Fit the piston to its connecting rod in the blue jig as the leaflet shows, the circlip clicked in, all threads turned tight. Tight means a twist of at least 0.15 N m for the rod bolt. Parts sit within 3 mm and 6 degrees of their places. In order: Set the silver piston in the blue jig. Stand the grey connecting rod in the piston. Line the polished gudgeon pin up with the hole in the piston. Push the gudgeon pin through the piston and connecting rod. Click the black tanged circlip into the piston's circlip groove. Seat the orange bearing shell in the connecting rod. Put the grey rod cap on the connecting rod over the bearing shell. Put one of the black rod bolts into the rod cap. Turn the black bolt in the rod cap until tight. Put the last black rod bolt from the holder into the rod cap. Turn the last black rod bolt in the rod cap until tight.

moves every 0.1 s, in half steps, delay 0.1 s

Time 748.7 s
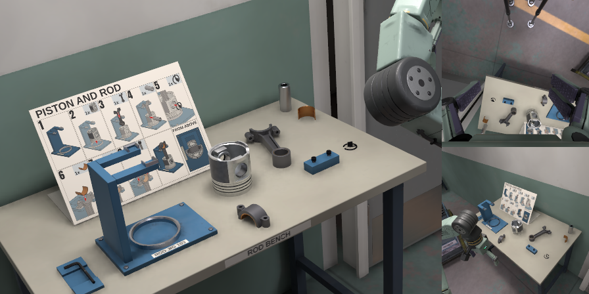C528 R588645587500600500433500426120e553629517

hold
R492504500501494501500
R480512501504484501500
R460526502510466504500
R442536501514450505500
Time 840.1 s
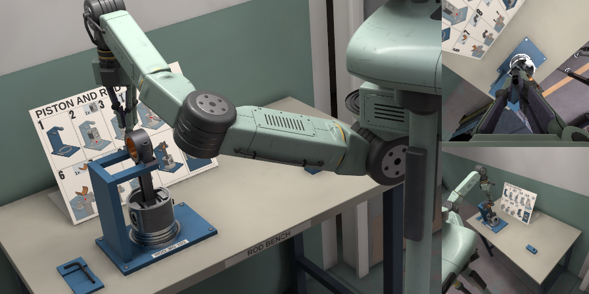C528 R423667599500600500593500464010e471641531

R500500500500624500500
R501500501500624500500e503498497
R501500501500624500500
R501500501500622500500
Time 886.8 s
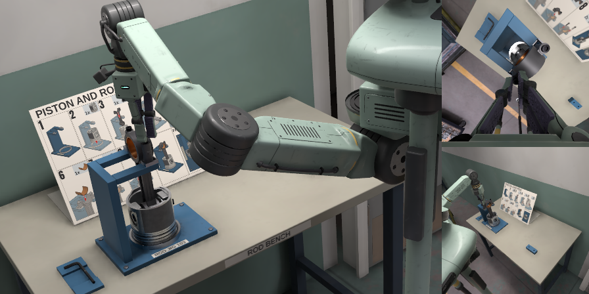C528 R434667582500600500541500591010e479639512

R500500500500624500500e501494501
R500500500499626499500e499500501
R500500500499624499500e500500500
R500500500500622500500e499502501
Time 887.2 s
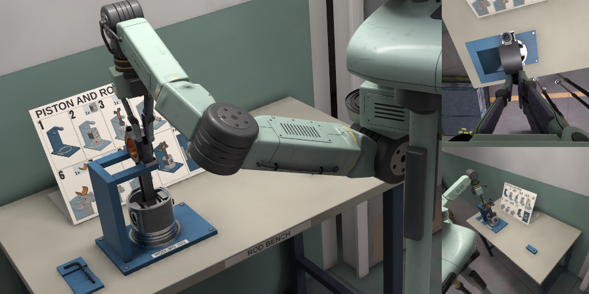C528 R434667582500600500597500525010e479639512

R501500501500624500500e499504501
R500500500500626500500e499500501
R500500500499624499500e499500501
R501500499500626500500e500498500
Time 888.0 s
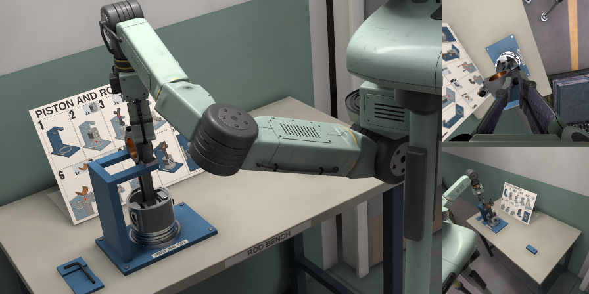C528 R434667583500600501504501400010e479640512

R500500500500618500510
R500500500500580500500
R500502500500528500500
R500500500499462501500
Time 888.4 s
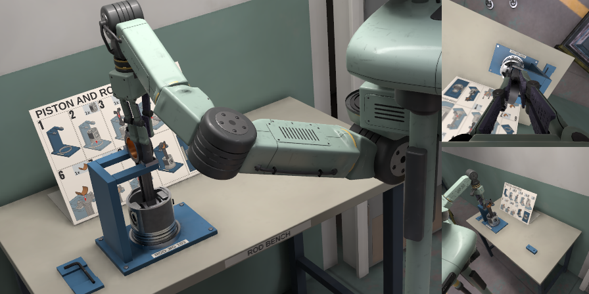C528 R434667583500600501440500420020e478641512

R500498500499408499500e517464499
R500498500500380500500
R500498500500376500500
R500500500500374500500
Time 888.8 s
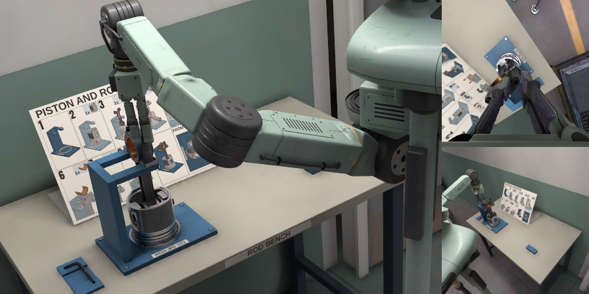C528 R434667583500600500488500401020e481636512

R499500499500374500500e513478501
R499500499500374500500e508486500
R499500499500376500500e501502499
R500500500500376500500e501500499
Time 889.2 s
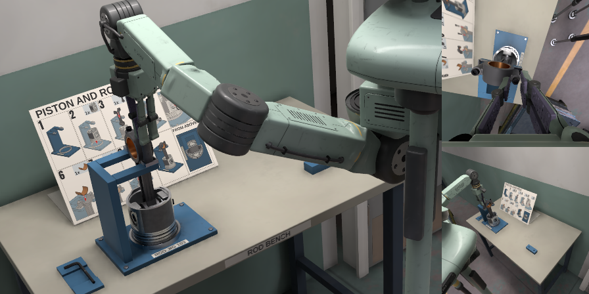C528 R434667582500600500578500437020e484631512

R500500500501376501500e500504497
R500500497500374500500e506494497
R501500499500376500500e501498499
R500498500500376500500e500500500
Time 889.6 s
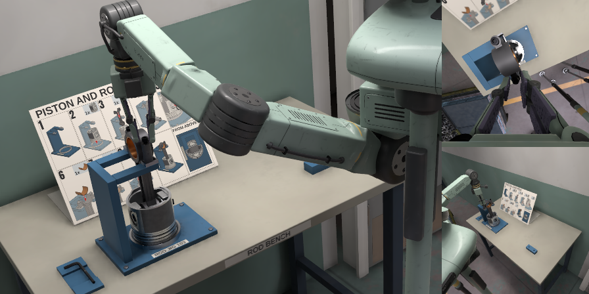C528 R434667582500600500598500522020e484631511

R500498500500378500500e500500500
R500498500500376500500e500502500
R500500500500376500500e503496500
R501500501500378500500e499502499
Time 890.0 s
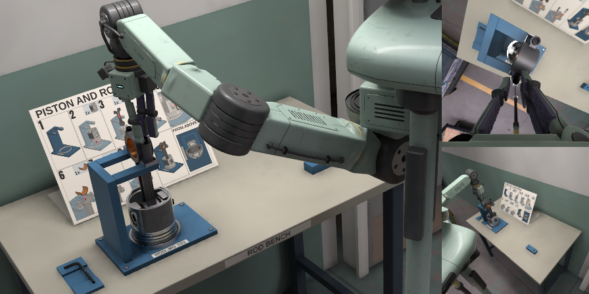C528 R434667582500600500553500585020e484631511

R503500500500376500500e500500500
R501500501500376500500e500502500
R500500500500376500500e497502500
R500500500500378500500e500498500
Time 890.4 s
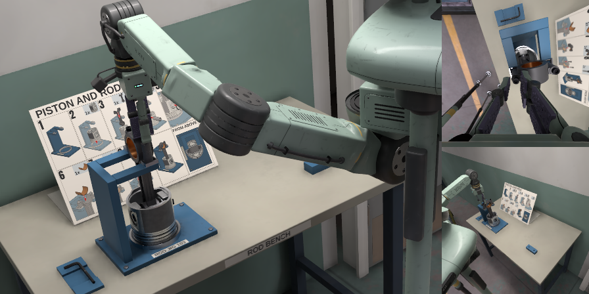C528 R434667582500600500457500590020e484631511

R500502500500378500500e497502500
R500502500500376500500e503494503
R500500503500384500500
R500500500500428500500
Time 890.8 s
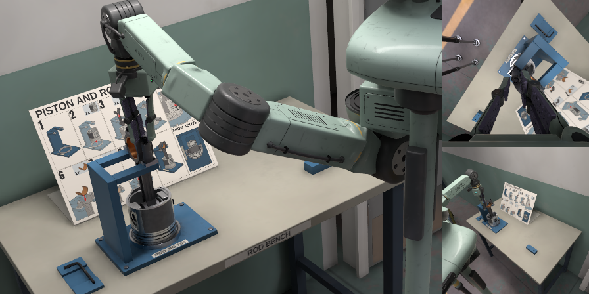C528 R434667582500600500403500524020e484630511

R500502500500470500500
hold
hold
R500500500500496500480
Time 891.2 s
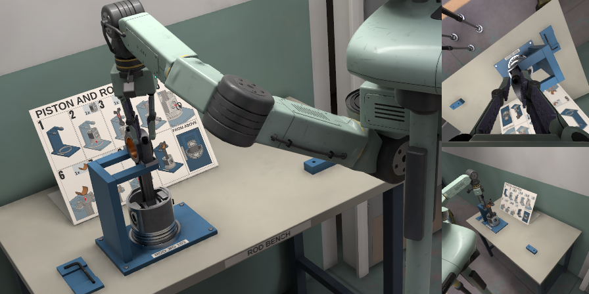C528 R434667583500600500400500501020e486627512

R500502500500500500500
R500502500500544500500
R500500500500592500500
R500500500500618500500
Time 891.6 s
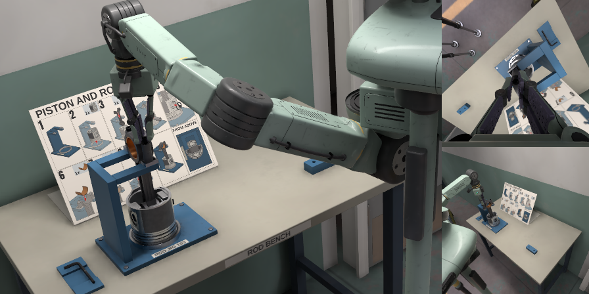C528 R434667582500600500402500521010e486628512

R500500500500622500500e473544500
R500500500500624500500
R500500500500624500500
R500500500500626500500e489518503
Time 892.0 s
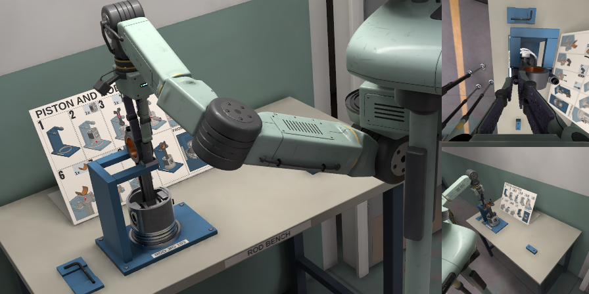C528 R434667582500600500444500583010e481637511

R500500500500624500500e493512502
R500500500500624500500e500498500
R500500500500622500500e499500501
R500500500500622500500e501494501
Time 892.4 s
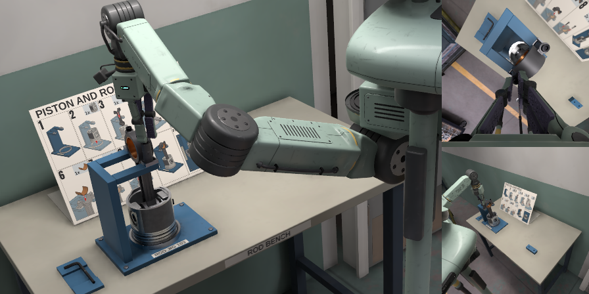C528 R434667582500600500531500595010e479640511

R500500500499624499500e497502503
R500500500500624500500e497502503
R500500500500626500500e499500501
R501500501500626500500e500500500
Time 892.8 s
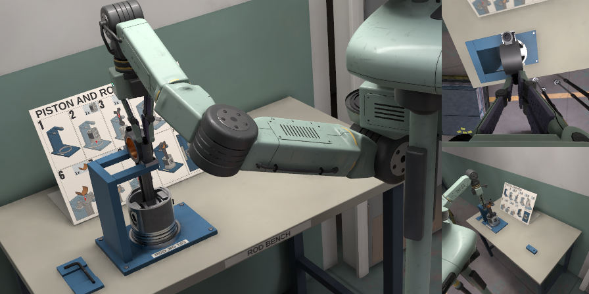C528 R434667582500600500593500537010e479640512

R501500501500624500500e499500501
R501500501499624499500e500498503
R501500501500624500500e501496501
R500500500500624500500e501496501
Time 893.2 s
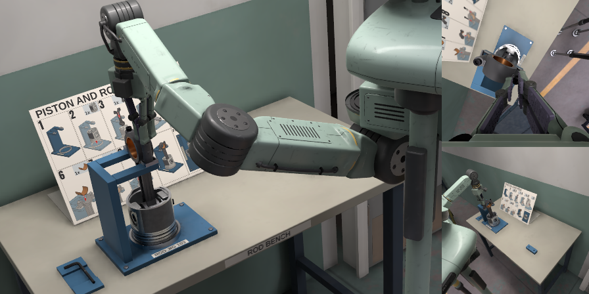C528 R434667583500600500580500440010e479640512

R500500500500622500500e500498500
R500500500500624500500e496506502
R501500499500624500500e500500500
R501500499500626500500
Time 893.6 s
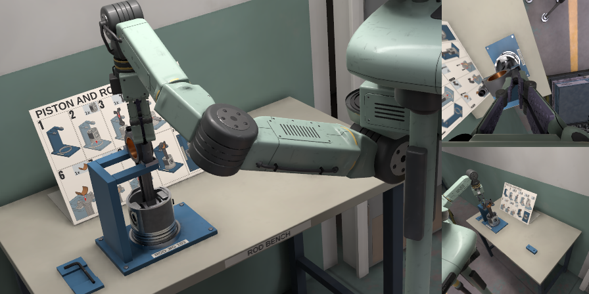C528 R434667583500600500516500401010e479640512

R500500500499618501510
R500500500500580500500
R500500500500530500500
R500500500500464500500
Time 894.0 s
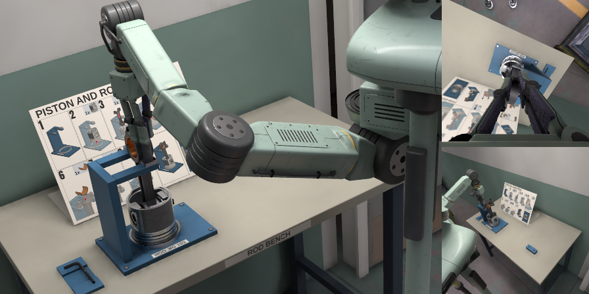C528 R434667583500600500440500420019e477643512

R500502500500412500500e515470495
R500502500500386500500
R500500500500380500500
R500500500500382500500
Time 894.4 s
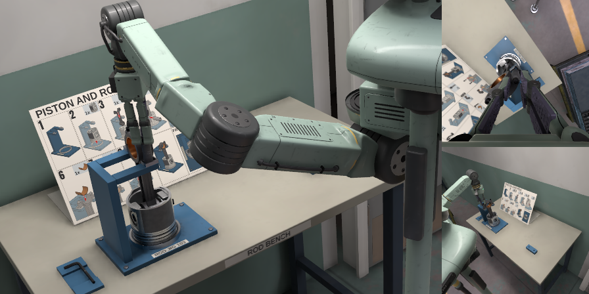C528 R434668583500600500496500400020e480639512

R499500499500380500500
R500500500500382500500
R500500500500380500500e511482500
R499498499500382500500e507490498
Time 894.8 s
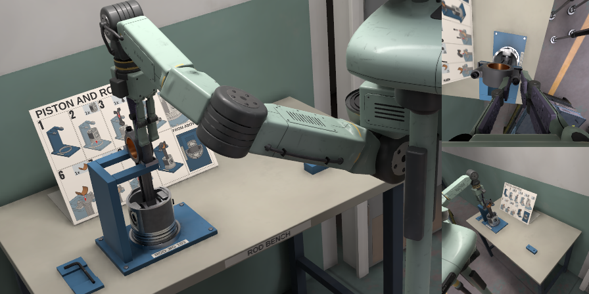C528 R434668583500600499574500432020e483632512

R499500499501382501500e501500499
R500500497500380500500e500504497
R501502499500390500500e497506497
R500502500500430500500
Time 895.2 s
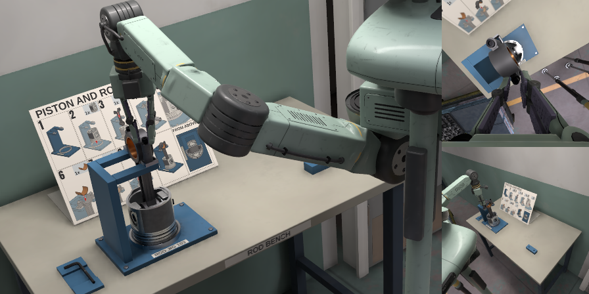C528 R434668582500600500600500501020e484631511

R500502500500472500500
hold
hold
R501498501500496500480
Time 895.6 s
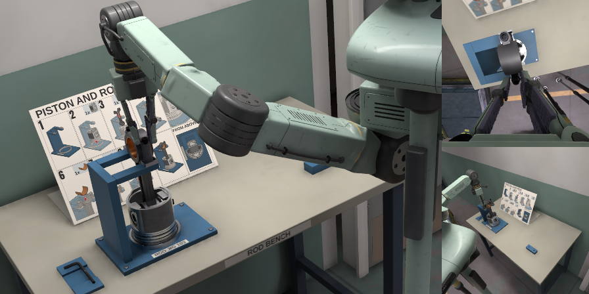C528 R434668582500600500595500532020e484631511

R501498501500500500500
R500500500500542500500
R499500501500592500500
R501500501500618500500
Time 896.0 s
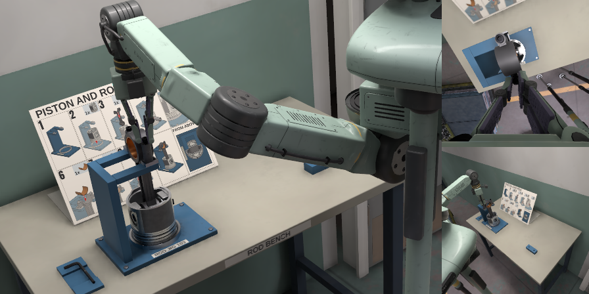C528 R434668582500600500597500522011e483632511

R501500501500624500500
R500500500500626500500
R500500500500624500500e494512500
R501500501500624500500
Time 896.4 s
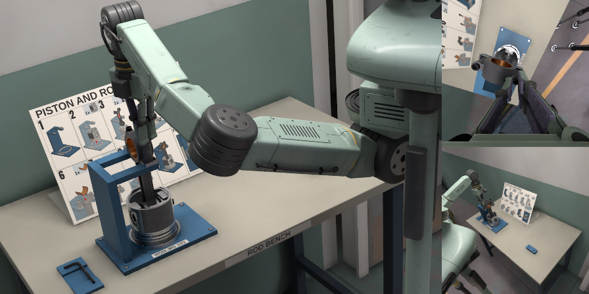C528 R434668583500600500573500431010e479640512

R501500501500624500500e503496500
R500500500499624499500e501502499
R501500499500624500500e504492498
R501500499500622500500e499500501
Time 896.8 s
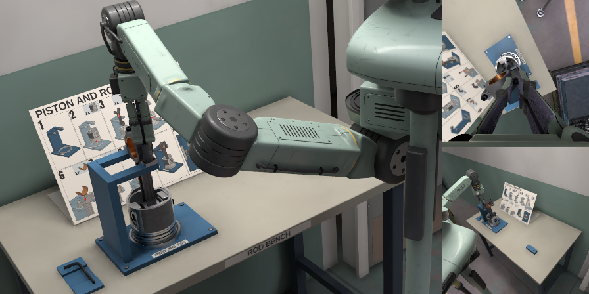C528 R434668583500600500492500400010e479640512

R501500499500618500510
R500500500500580500500
R500500500500530500500
R501500501499462499500
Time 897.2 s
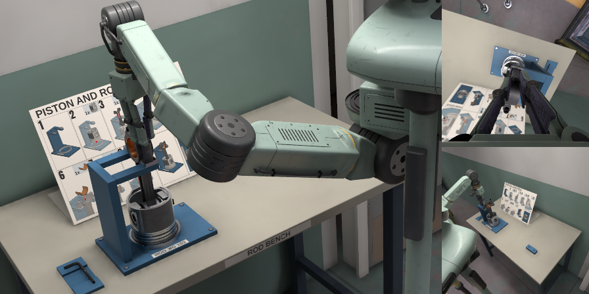C528 R434668583500600501431500428020e478642512

R500498500500408500500
R499498501500382500500
R499498499500376500500e523458499
R499500499500376500500
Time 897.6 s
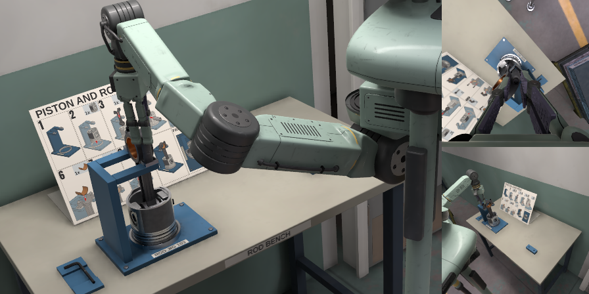C528 R434668583500600500487500401020e480639512

R499500499500374500500
R500500500500374500500e511480500
R500498500500376500500e508486500
R500500500500376500500e501500499
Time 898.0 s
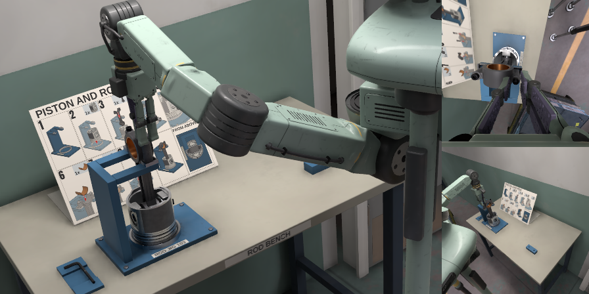C528 R434668583500600500570500429020e484631512

R500500497500376500500e501500499
R500500500500378500500e500504497
R501502499500382500480e500500497
R500502500500420500500
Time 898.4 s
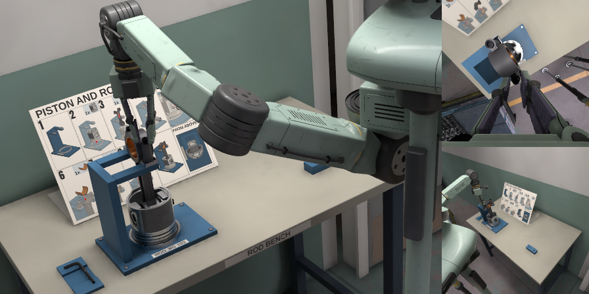C528 R434668582500600500600500509020e484631512

R500502500500470500500
R500500500500538500500
R500500500500592500500
R500500500500620500500
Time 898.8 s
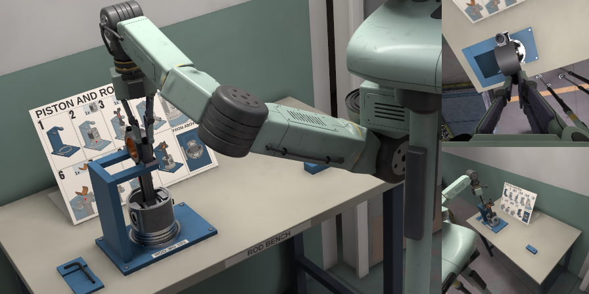C528 R434668582500600500599500514011e484631511

R500500500500626500500
R501500501500626500500
R501500501500622500500e493512502
R501500501501624499500
